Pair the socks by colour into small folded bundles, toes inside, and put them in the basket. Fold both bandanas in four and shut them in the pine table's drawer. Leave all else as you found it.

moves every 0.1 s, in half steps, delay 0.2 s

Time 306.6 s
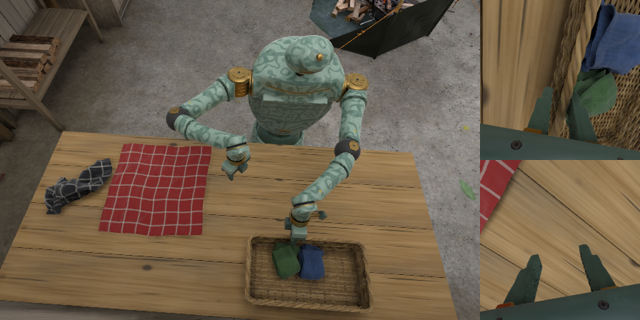C561 R499750371499600500568500573050e443713411 L554765308498595468495468405020e603718380

L500498502500500500509
hold
L500498502500500500508
hold
L500498502498500500508
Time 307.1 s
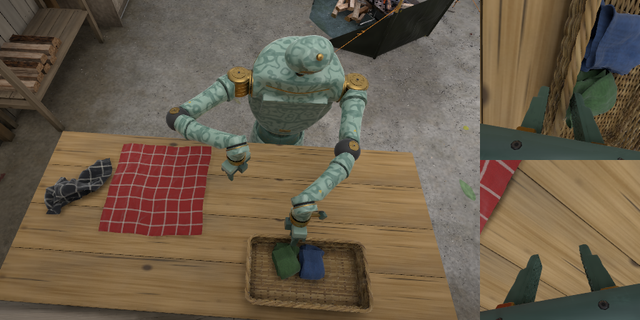C561 R499750371499600500568500573050e443713411 L554765308498595468495468405038e603718380

hold
L502498500500500500500
L502494502
L499490504502500500500
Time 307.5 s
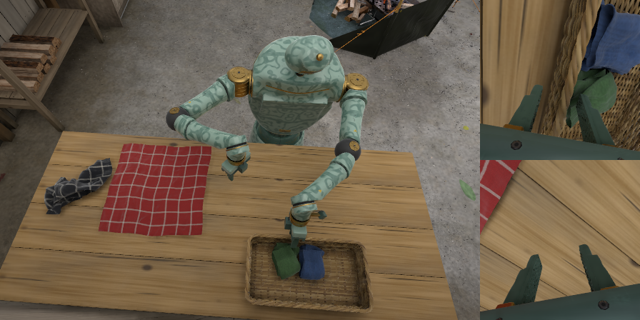C561 R499750371499600500568500573050e443713411 L554765308498594467495467406045e603718380

L501482504
L501474506502500500500
L503466509
L502462511502500498500
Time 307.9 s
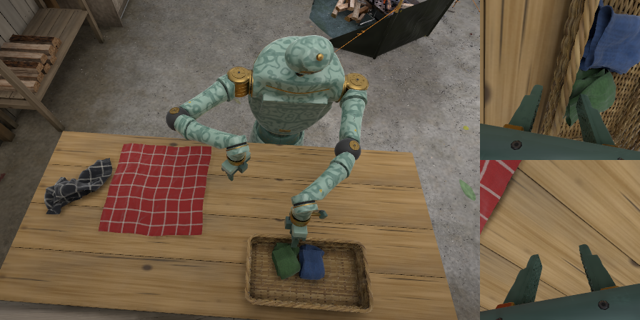C561 R499750371499600500568500573050e443713411 L554763308498595468495468405045e603716380

L502456511
L502450513502500500500
L504446513502500500500
L504448513502500500500
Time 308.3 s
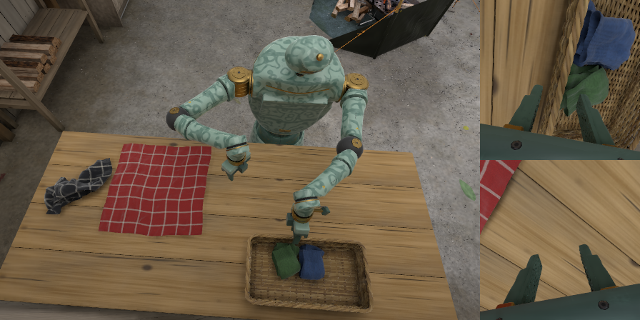C561 R499750371500600500568500573050e443713411 L554755310498595470495470405045e604712380

L502466511
L501486504
hold
hold
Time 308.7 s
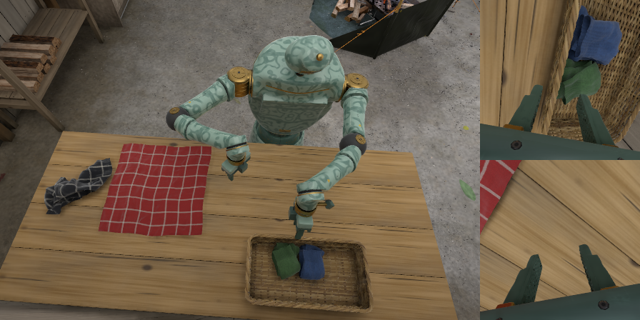C561 R499750371500600500568500573050e443713411 L555746312498596471495471405045e605708380

hold
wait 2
L502500502
hold
L500500502
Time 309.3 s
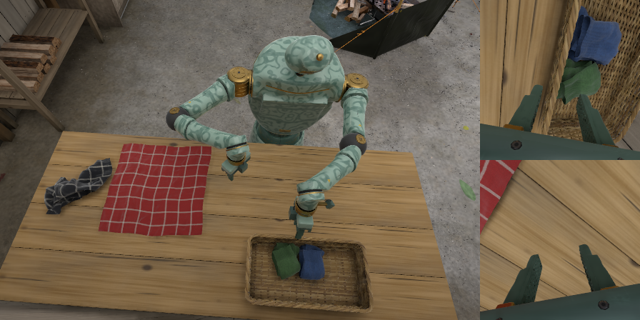C561 R499750371499600500568500573050e443713411 L555746312498596471495471404045e605708380

L500500502
hold
L511496494500504500500
L528492480496508499500
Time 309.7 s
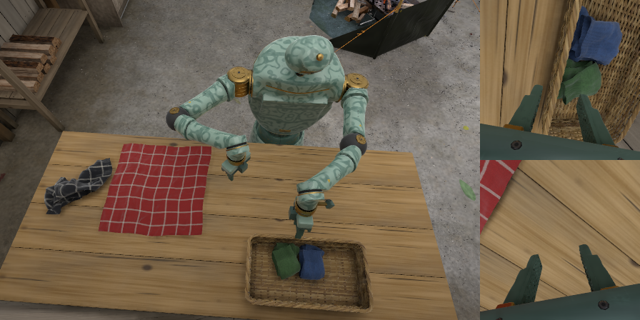C561 R499750371499600500568500573050e443713411 L555747312498596471495471405045e605708380

L542490469494512501497
L546490465494514501500
L546490465494514501500
L544490467494514501500
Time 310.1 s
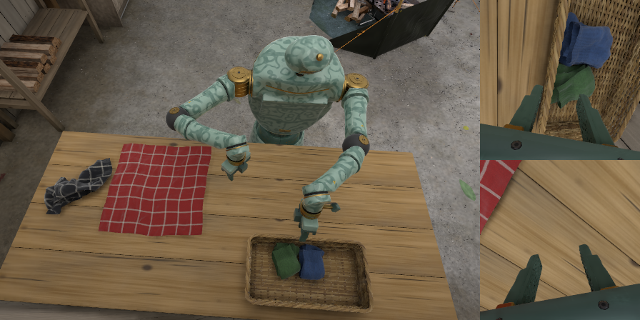C561 R499750371500600500568500573050e443713411 L560746309497595469490469406042e608709379

L546488465494514501500
L546488465494514501500
L535490473494512501497
L518494487
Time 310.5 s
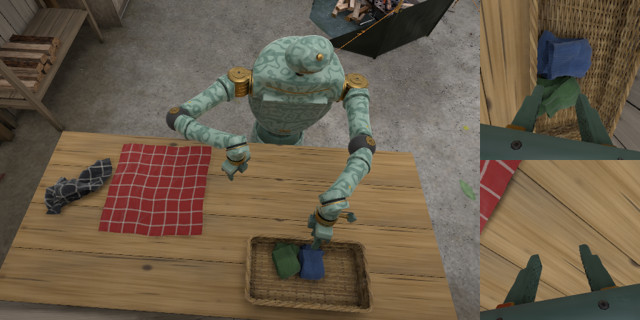C561 R499750371500600500568500573050e443713411 L570744301493594466481465408042e613708379

hold
hold
hold
hold
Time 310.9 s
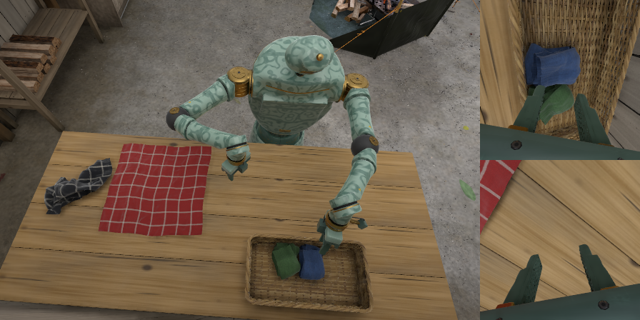C561 R499750371499600500568500573050e443713411 L574743297490593464476463410039e615708378

R501496492498506498500 L510496510501488504500
R503492482496512497497 L519492517503476507500e541498499
R506490479496516497500 L525490520505470507500
R506490477494516497500 L525490522505470507500
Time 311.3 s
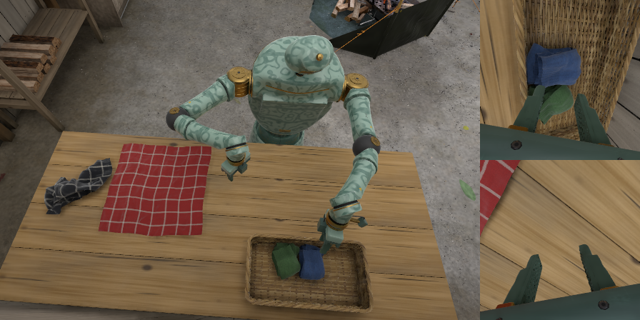C561 R499750369500600499570500571050e443713411 L576742299491593464482463409039e616709378

R504492476494514497500 L523492522505472509500
R506492479494514497500 L523494520503472509500
R506492479496514497500 L523494520505470509500
R504492476496516497497 L523492520505470507500
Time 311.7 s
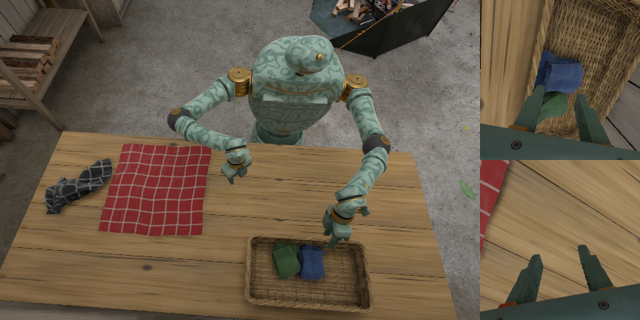C561 R501748364502600496579501562047e445713409 L581741303493593465506465407039e627708378

R504494476494516497500 L519492519505472507500
R504494478494514497500 L519494519505472507497
R506492479496514497500 L521496520505470509500
R506492477496514497500 L519496519503470509500
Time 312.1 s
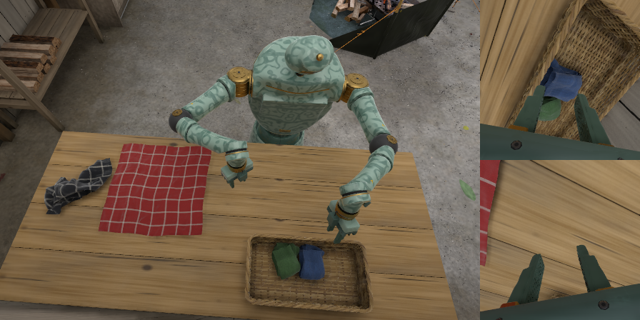C561 R501747359504600493584501554044e446712408 L585740307495594466526468409039e631708379

R504494476494516497500 L519496519503470509500
R504494478494516497496 L517496519505470507500
R506494479494514497500 L517496517505470507500
R506494477496514497497 L515498517505472507500
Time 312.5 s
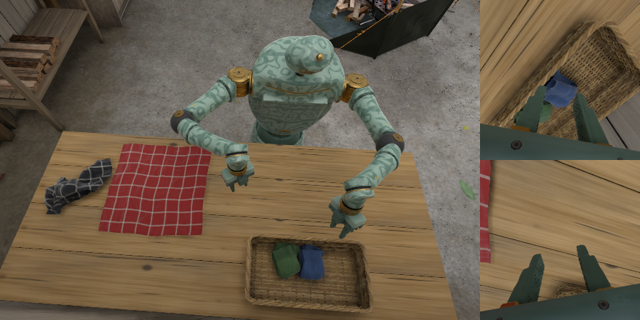C561 R502746354505599489590500543042e448712406 L589739311497595468549473417036e638706380

R506494477496514499500 L515498517505472509500
R506494477494516499500 L515500519503472509500
R504494478494516499500 L515500517503472509500
R504494478496514499500 L513500516503472509500
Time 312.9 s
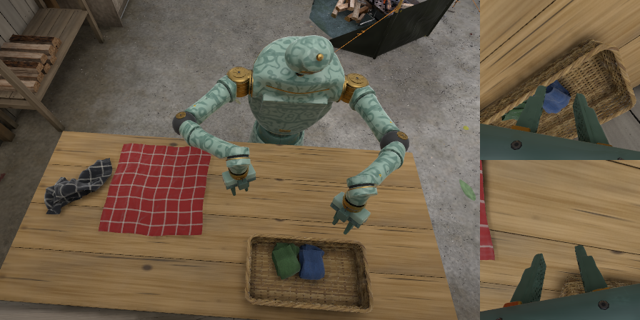C561 R504745349505599487594500535039e450711404 L592739314498595470565478427036e641705381

R506494479496514499497 L513500516503472509500
R506496477494514499500 L513502516503472509497
R504496476494514499500 L513502516503472509500
R504496476496516499500 L513502516503472509500
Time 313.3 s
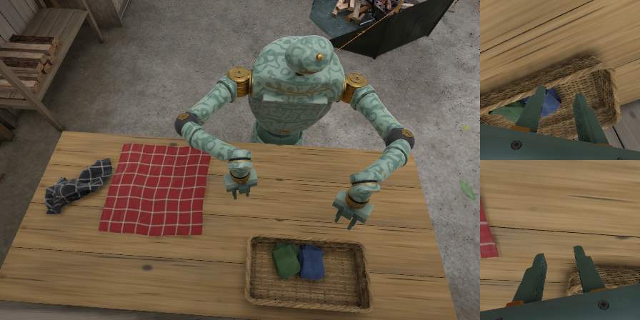C561 R505744344504598483597501524036e453710402 L595740317499596471580483442036e645704382

R506494479496516499500 L514502515503472509500
R506496479494514499500 L511502516503472509500
R506496479494514499497 L511504516503472509500
R506496479496514499500 L511504516503472509500
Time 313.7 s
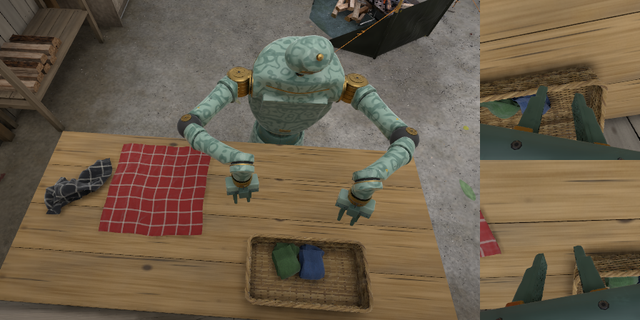C561 R506743339502598480599501513036e455710400 L598740320499596472591490460033e650704384

R506496477496514499500 L510504514503472509500
R506496477494514499500 L510506514503472509500
R506496477494516499500 L508506514503472509500
R506496479496514499500 L508506514503474507500
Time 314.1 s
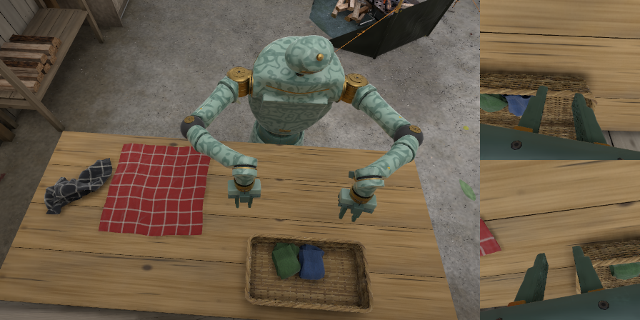C561 R507743334500597477600500503033e459709398 L600742323498596473598496479033e653703385

R504496489496508501500 L507504509501482504500
R500498498498504502500
hold
hold
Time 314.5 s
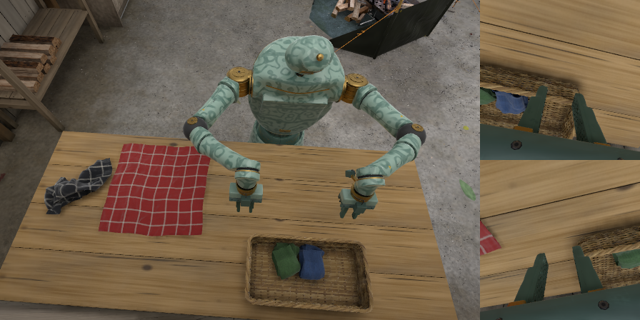C561 R508743330498597474600501494033e461708396 L602743325498597474600500495033e656702387

hold
B500496500
B500490500
B500481500
B499474500
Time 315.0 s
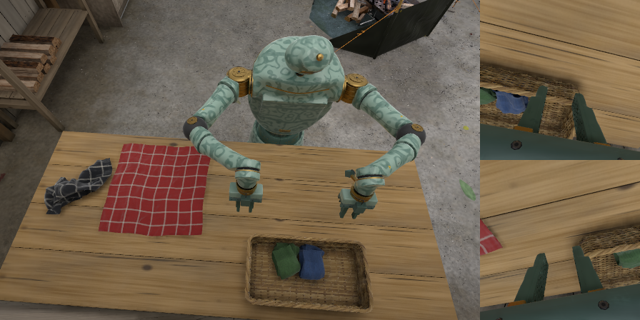C561 R506743330498597474600501494033e460708396 L600743325498597474600500495033e654702387

B499466500
B499459500
B499453500
B499448500
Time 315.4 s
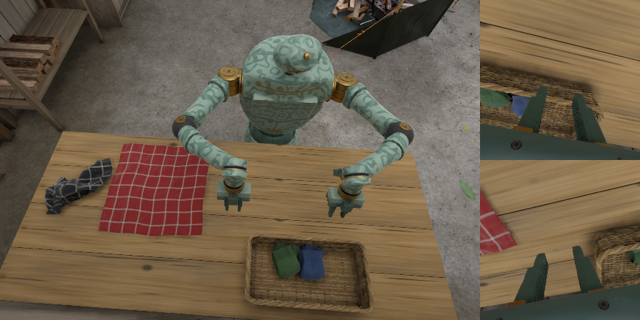C561 R493742332498597474600501494033e446708397 L587743326498597474600500495033e640702388

B499442500
B499437501
L498498502 B499433501
B500430501
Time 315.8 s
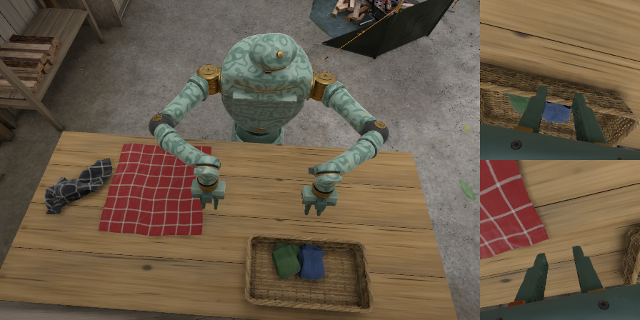C561 R469743332498597475600501494033e422708400 L563744327498597475600500495033e617702390

B499429499
R501496506 B498428501
R500510486502500498500 B498426503
B499427500
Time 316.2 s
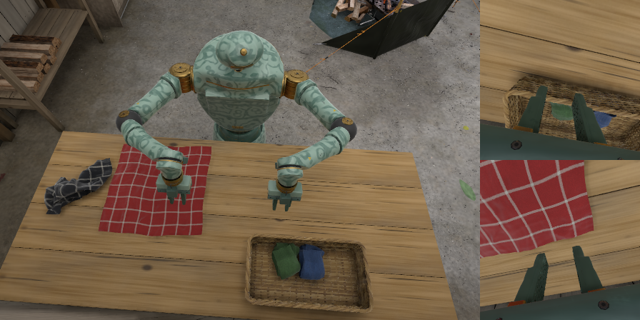C561 R443740338498596473600501494033e399707402 L537741332498596473600500494033e595701392

B499429499
B499432499
B499435500
B499438500
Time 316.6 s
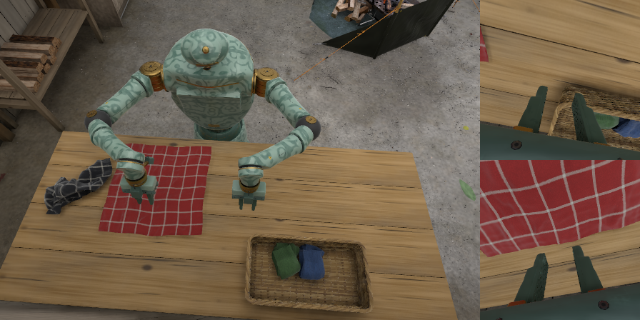C561 R413742338499597474600500494033e370708403 L506742333499597474600500495033e564702394

B499443500
B499449500
B499454500
B499461500
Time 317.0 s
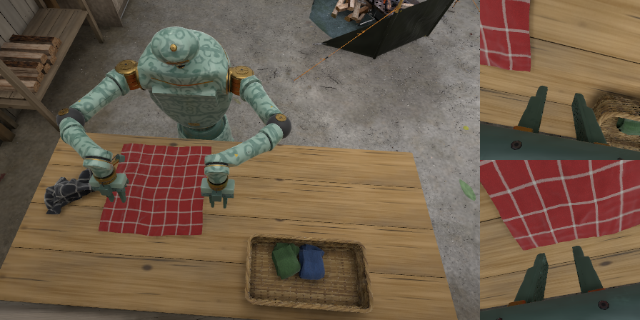C561 R385743339499597474600500495033e339708405 L479743334499597474600500495033e533702396

B499468500
B499475500
B500482501
B502488503
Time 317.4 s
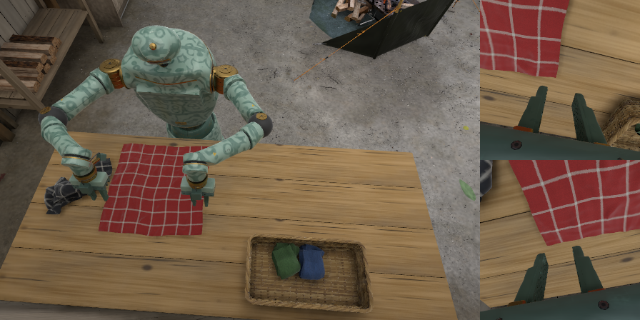C561 R372743340499597474600500494033e327708407 L465743335499597474600500495033e521702397

hold
hold
hold
hold
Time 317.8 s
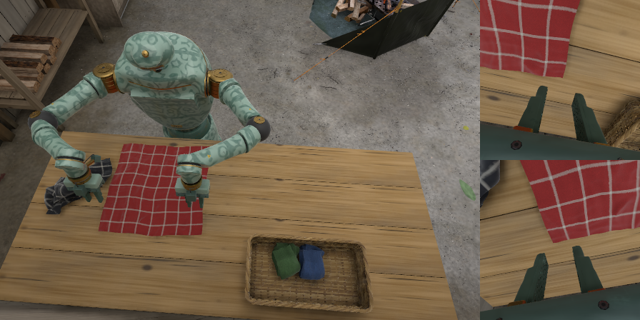C561 R369743340499597474600500495033e319706408 L463743335499597474600500495033e520700400

hold
R501498504
hold
L499498504
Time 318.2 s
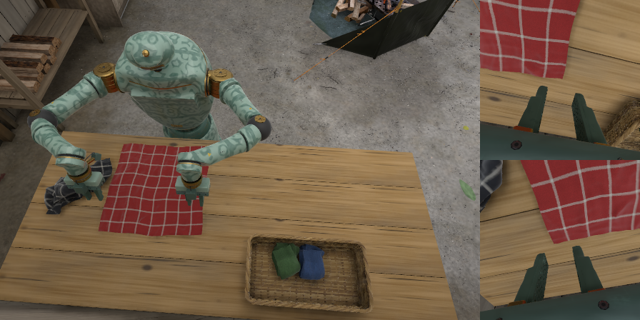C561 R369743340498597474600500495033e319706409 L463743335499597474600500495033e520700400

hold
hold
R496534485496500501497 L496536487496500499497
R492566464492500501497 L493568470492500501497
R490584452490500500500 L491586460490500500500
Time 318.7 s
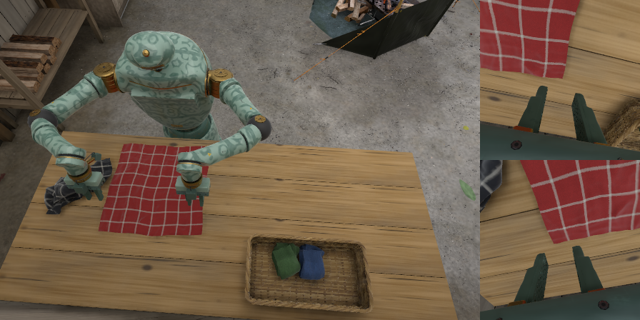C561 R369743340498597474600500495032e319706409 L463743335499596474600500495033e520700400

R492576454488500500500 L490576462487500502500
R494566462486500500500 L491568468487500502500
R496560467486500500500 L495562473488500500500
R497552473488498500500 L496554477488500500500
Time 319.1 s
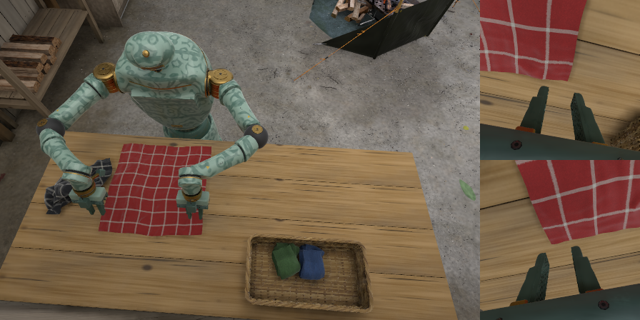C561 R367759330498595468600500494030e321717407 L461760326498594467600500495030e518710397

R497546481488498500500 L495546483488500500500
R498538489492500501500 L496538489492500501500
R499532494 L497532493
R501528496498500500500 L501528496498500502500
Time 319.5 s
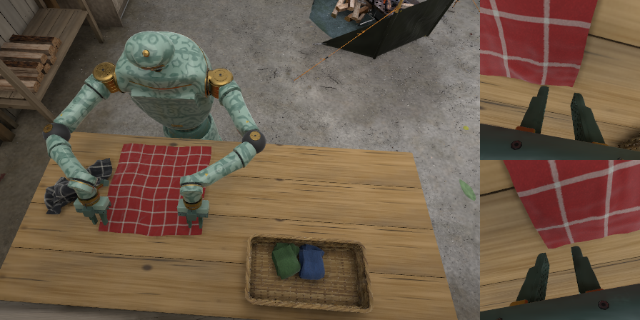C561 R366770324498592460600500495030e322725407 L460771321498592460600500495030e516718396

R502528498 L500528498
R502524498498500500500 L500524500498500500500
R502520500 L498520500498500500500
R500514502498500500500 L500514500
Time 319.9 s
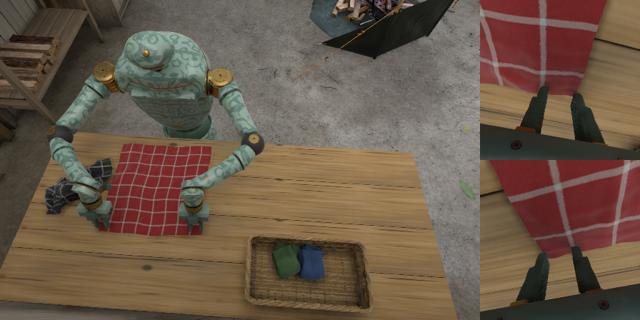C561 R366776322498591459600500495030e323729407 L460777320498591459600500495030e515722396

R500508502 L500508502
L499504504
hold
hold
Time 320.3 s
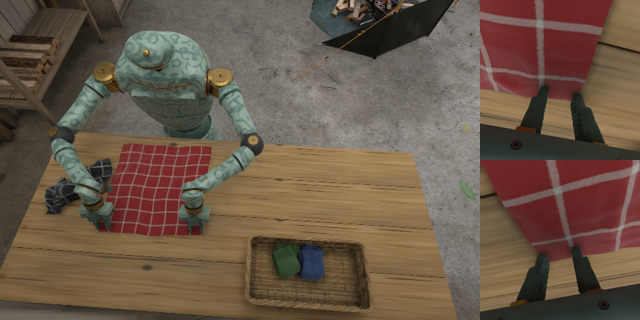C561 R366778322498591458600500495030e323730407 L460779319498591458600500495030e515723396

hold
R499504504500500500496 L499504504500500500496
hold
R501504504 L499506506
R501504504500500500497 L499506506500500500497
hold
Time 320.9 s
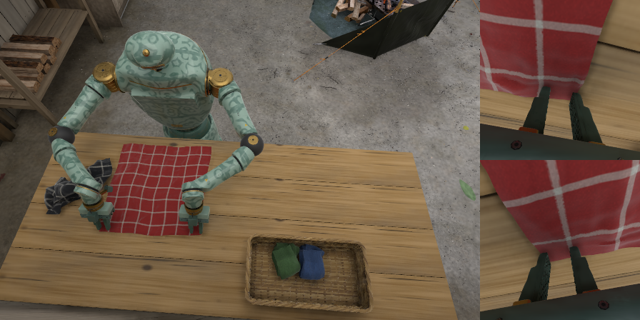C561 R366778322498591458600500495027e323731407 L460779319498591458600500495026e515724396

hold
R499504504500500500497 L499506504502500500497
R501504504 L497506504
R504504503500502500497 L497506506500500500497
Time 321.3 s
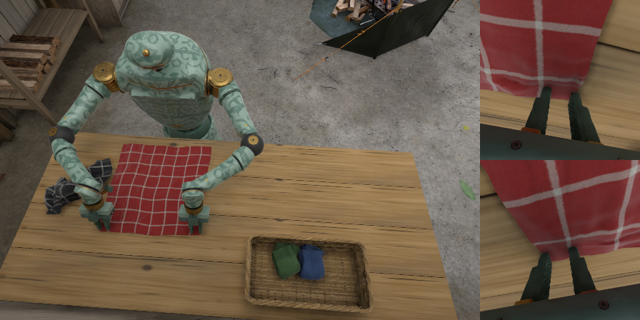C561 R366778322498591458600500495021e323731407 L460779319498590457600500495021e515724396

L495506505
R505504505502500500496 L495506505502500500496
R505504505 L493506505502500500500
R506504503500500500496 L493506505502500500495
